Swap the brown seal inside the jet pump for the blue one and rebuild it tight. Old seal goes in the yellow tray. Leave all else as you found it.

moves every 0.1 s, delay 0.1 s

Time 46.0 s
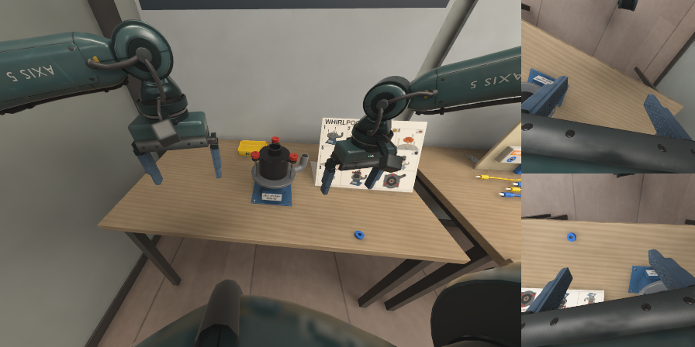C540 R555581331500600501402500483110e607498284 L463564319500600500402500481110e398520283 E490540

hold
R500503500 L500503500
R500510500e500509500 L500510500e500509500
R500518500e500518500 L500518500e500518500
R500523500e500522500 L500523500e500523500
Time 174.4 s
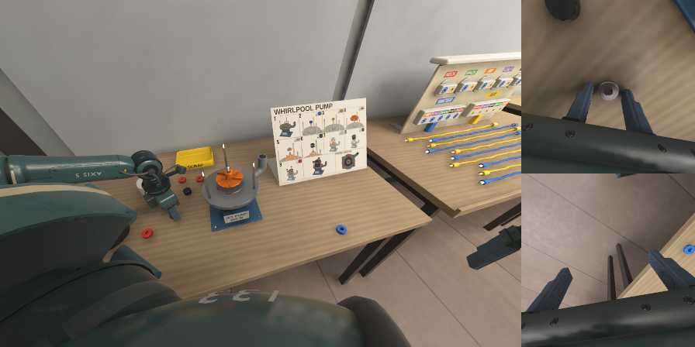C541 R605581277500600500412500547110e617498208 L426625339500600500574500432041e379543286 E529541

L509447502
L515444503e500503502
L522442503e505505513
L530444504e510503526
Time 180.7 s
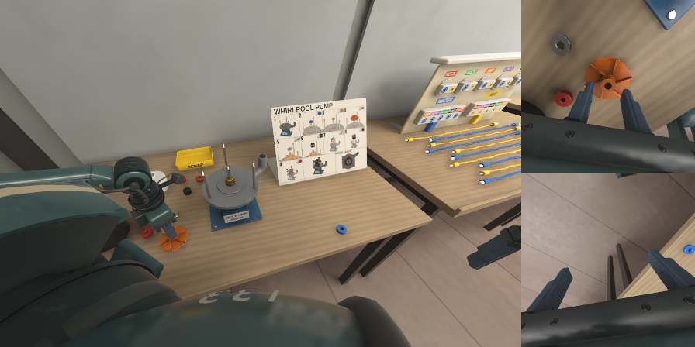C541 R605581277500600501412500547110e617498208 L435613318500600500574500432038e376544273 E529541

L509438506e502507509
L514437509
L521438514
L528442518
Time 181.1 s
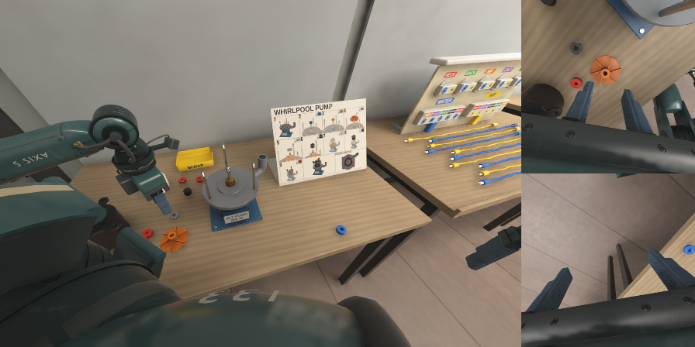C541 R605582277500600500412500547110e617498208 L440586322500600501573500432041e378546282 E529541

L536449524
L543457528
L549471532
L553484535
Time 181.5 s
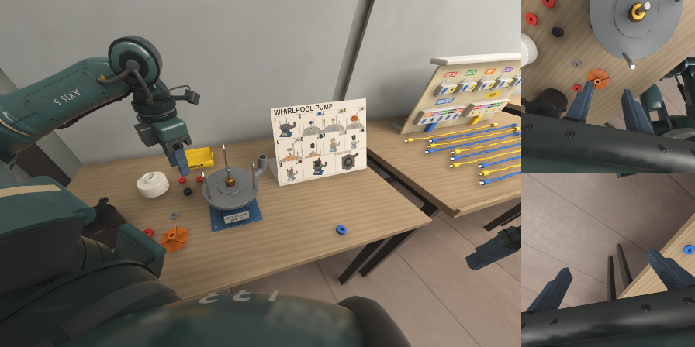C541 R605582277500600500412500547110e617498208 L455569332500600500573500432041e388541303 E529541

L551501533
L544515528e535496530
L527525518e519500515
L512527509
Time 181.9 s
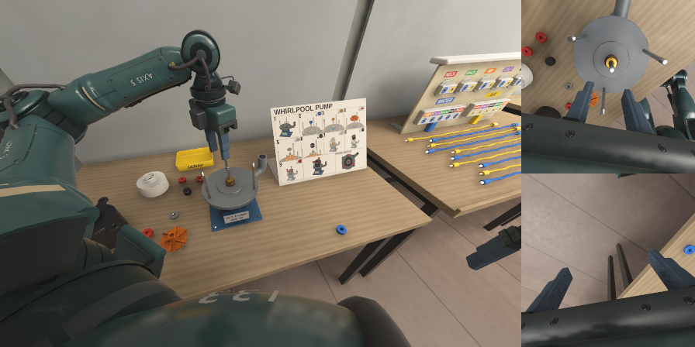C541 R605581277500600500412500547110e617498208 L475571346499600500573500432041e407537324 E529541

L504519503
hold
L500501500
hold
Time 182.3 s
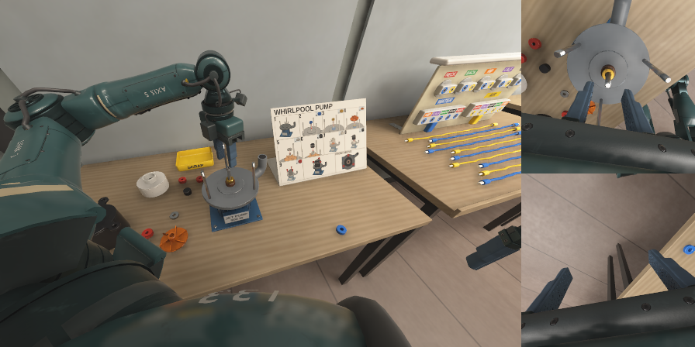C541 R605581277500600501412500547110e617498208 L476576346500600500573500432041e407539324 E529541

L500502500
L500511500
L499521501
L499528501
L500531500
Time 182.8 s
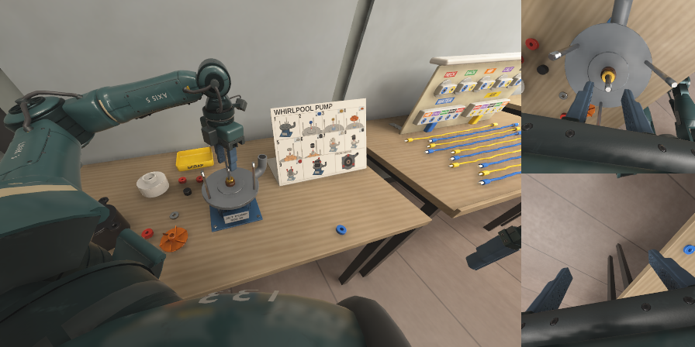C541 R605581277500600500412500547110e617498208 L476583347500600500573500432041e406541324 E529541

L500528499
L500521500500500500469
L500512500
hold
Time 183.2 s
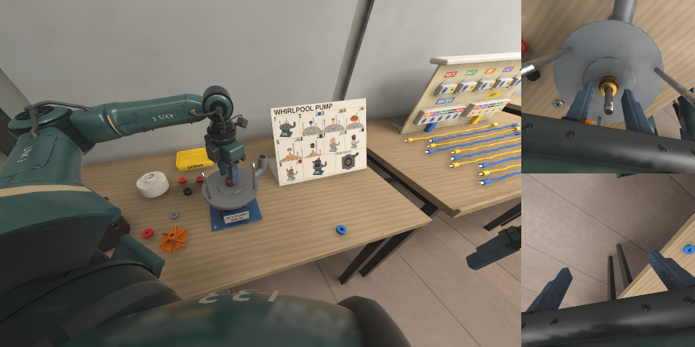C541 R605581277500600500412500547110e617498208 L476594347500600500573500432035e406544323 E529541

hold
hold
hold
L500498500
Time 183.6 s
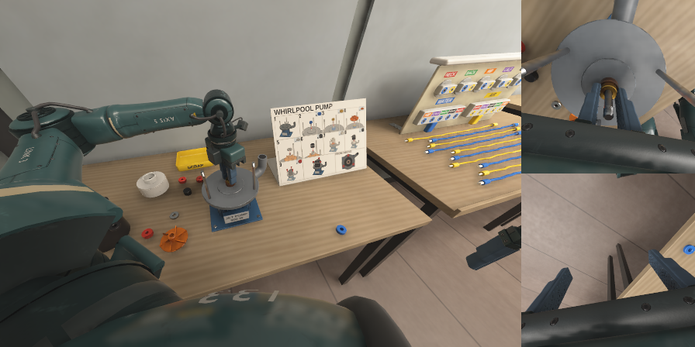C541 R605581277500600500412500547110e617498208 L476594347500600500573500432023e406544323 E529541

L500490500
L500480500
L500468500
L499461501
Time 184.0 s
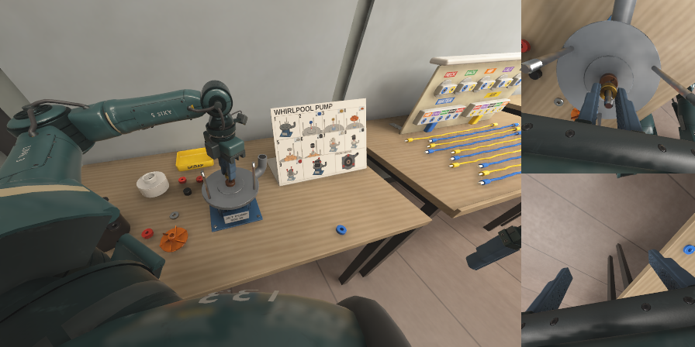C541 R605581277500600500412500547110e617498208 L476585347500600500573500432023e406542323 E529541

L492468501
L482481502
L467498504
L454514506
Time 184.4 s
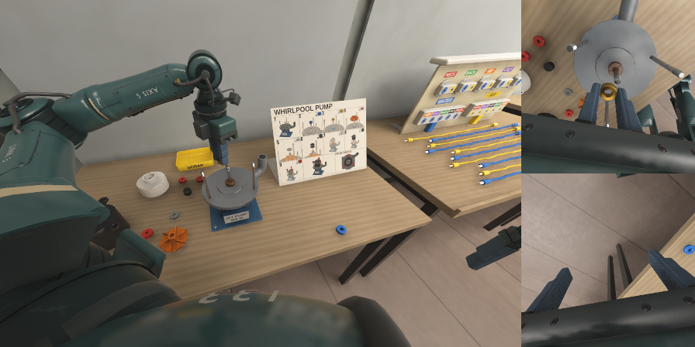C541 R605581277500600500412500547110e617498208 L468577348500600500573500432023e401540320 E529541

L446526507
L444533507
L445537507
L447539507
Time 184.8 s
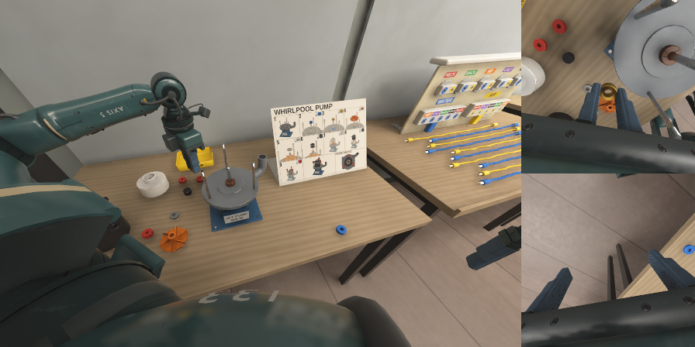C541 R605581277500600501412500547110e617498208 L445590350500600500573500432023e387543303 E529541

L449542506
Re500501500 L451544506e487503475
L456546506
L460549505
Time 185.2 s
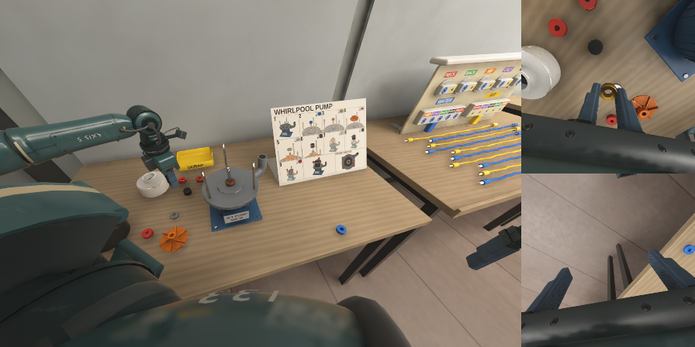C541 R605581277500600500412500547110e617498208 L424609353500600500573500432023e382544292 E529541

L470548503
L482541502
L492530501
L497519500
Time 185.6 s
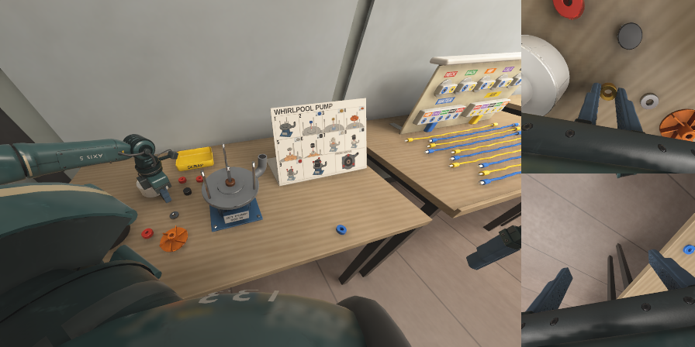C541 R605581277500600501412500547110e617498208 L414627354500600500573500432023e382544293 E529541

L500509500
L501503500
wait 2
L501502500
L501501500500500500515
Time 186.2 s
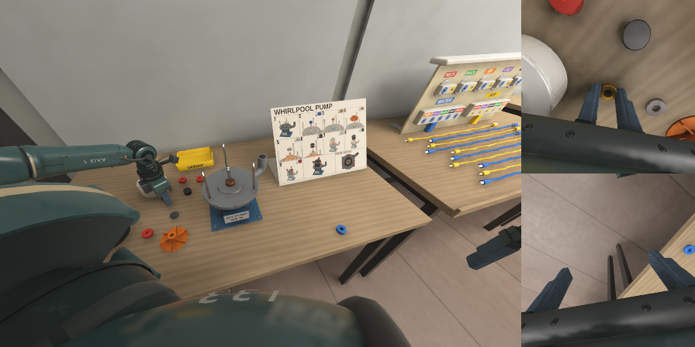C541 R605581277500600501412500547110e617498208 L414629354500600500574500432023e382544294 E529541

L501500500
hold
hold
L500497500500500500508
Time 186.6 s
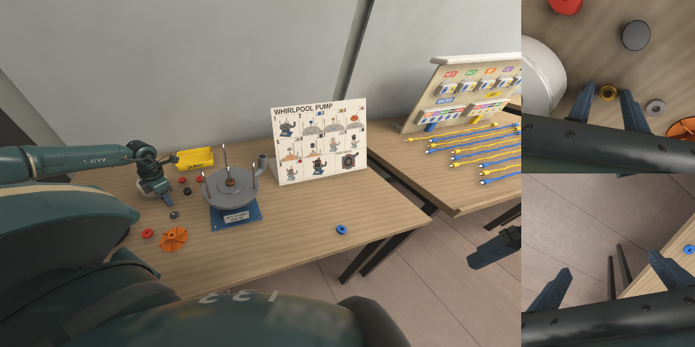C541 R605581277500600500412500547110e617498208 L414629354500600500573500432038e382544293 E529541

L501487500
L504473499
L513460498
L523452498
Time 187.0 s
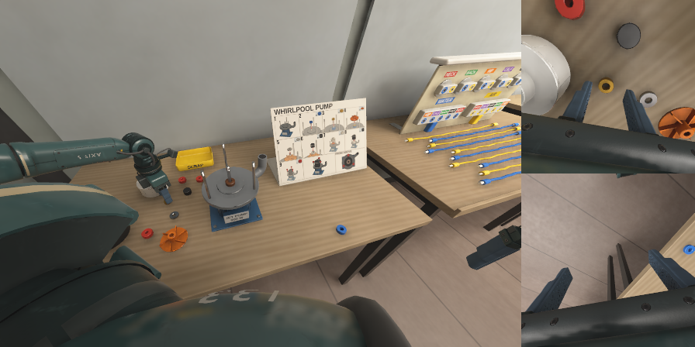C541 R605581277500600500412500547110e617498208 L416621353500600500574500432046e381543291 E529541

L533450497
L540452495
L546455494
L549458494
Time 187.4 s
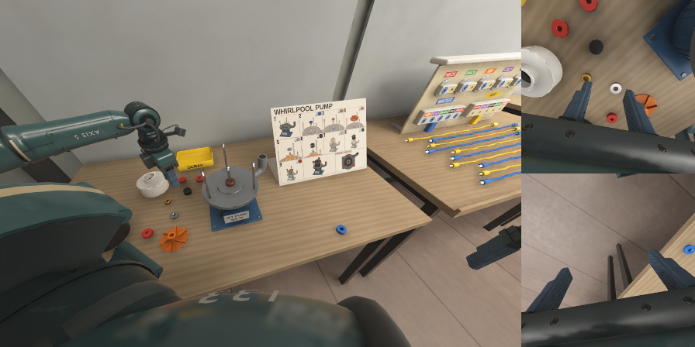C541 R605581277500600500412500547110e617498208 L431599352500600501573500432046e382543293 E529541

L550461494
L552463494
Re500500500 L555465493e529492539
L554469493
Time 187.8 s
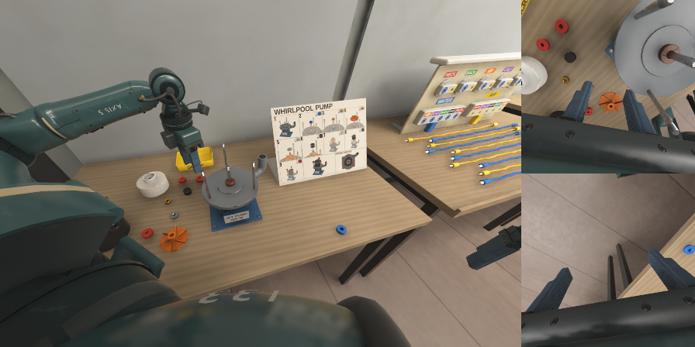C541 R605581277500600500412500547110e617498208 L456581349500600500573500432046e394542311 E529541

L551473494
L545483495
L530499496
L515512498
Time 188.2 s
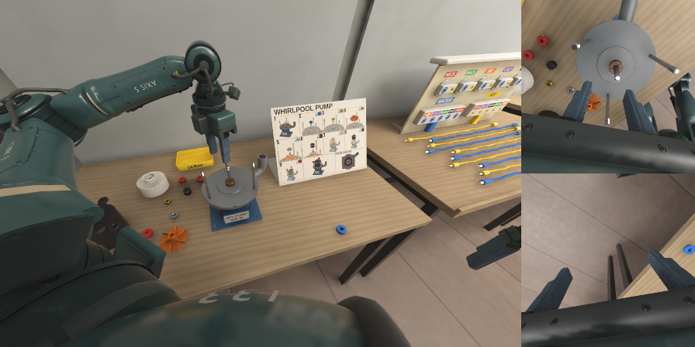C541 R605581277500600500412500547110e617498208 L475573347499600500573501432046e407538324 E529541

L506512499
hold
hold
hold
L500513501
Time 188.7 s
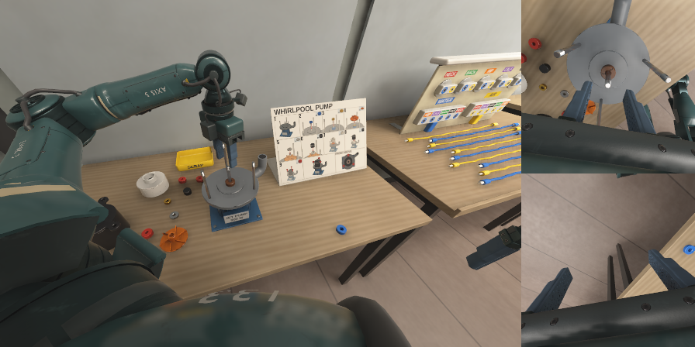C541 R605581277500600500412500547110e617498208 L476576346500600500573500432046e407539324 E529541

L500526501
L499534500
L499535500
L500531500
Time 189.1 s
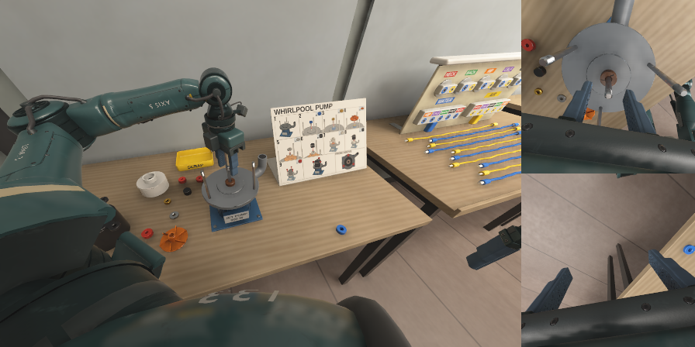C541 R605581277500600500412500547110e617498208 L476588347500600500573500432046e406543323 E529541

L500524500500500500470
L500513500
hold
hold
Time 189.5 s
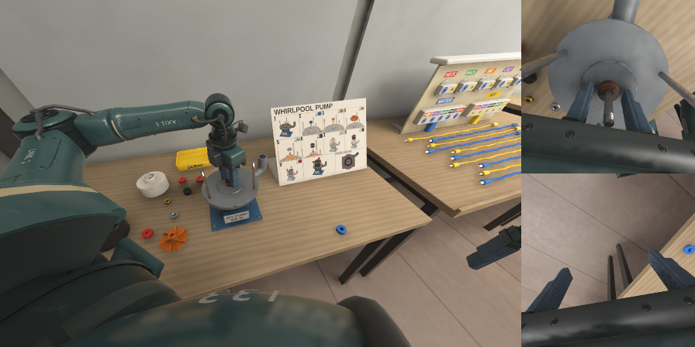C541 R605581277500600500412500547110e617498208 L476596347500600500573500432036e406545323 E529541

L500500500
hold
L500499500
L500494500
Re500500500 L500486500e500493500
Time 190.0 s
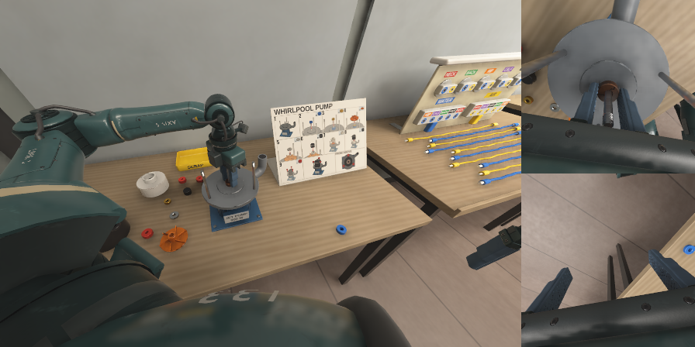C541 R605581277500600500412500547110e617498208 L476596347500600500573500432029e406545323 E529541

L500475500e500490500
L500465500e502488501
L500456500501498499500
L499448503501496499500
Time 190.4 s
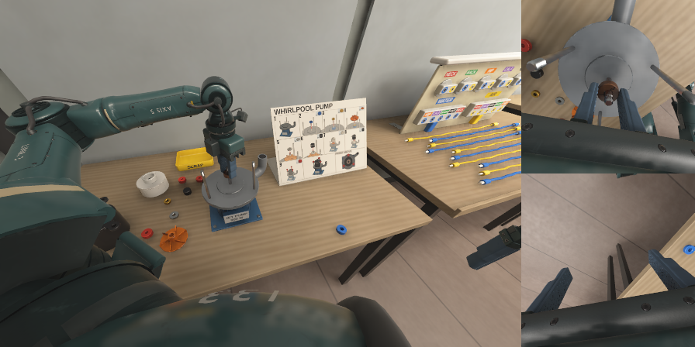C541 R605581277500600500412500547110e617498208 L476583346500600500574500433029e406540323 E529541

L492453511502492498500
L484464521503487498500
L472485535504485498500
L464499546504485498500
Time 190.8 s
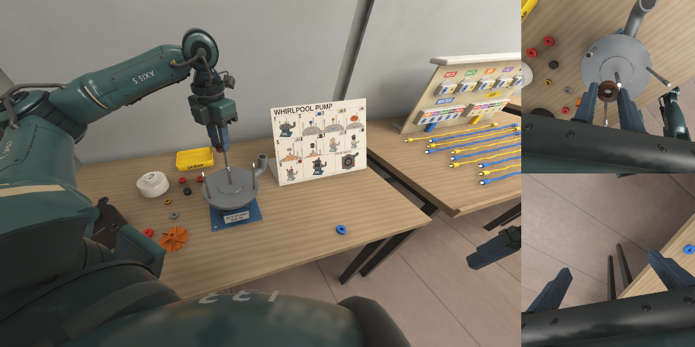C541 R605581277500600501412500547110e617498208 L469567356503600505584500446029e404537322 E529541

L459508551505485498500
L459515551505485498500
L459522551505485498500
L460526550506485499500
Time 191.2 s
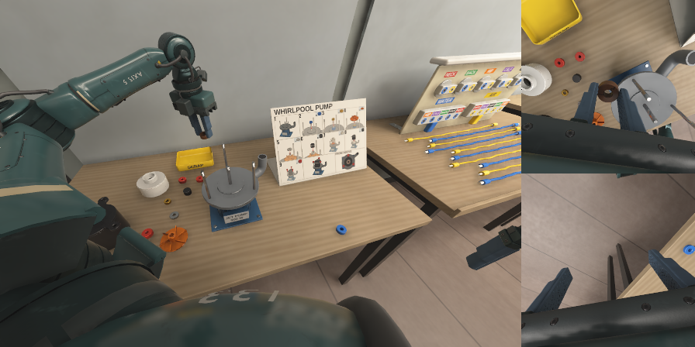C541 R605581277500600501412500547110e617498208 L451573378505599512594499467029e400540319 E529541

L461530548506485499500
L462535547506485499500
L464539544506485500500e505505505
L467542541506485501500e508506507
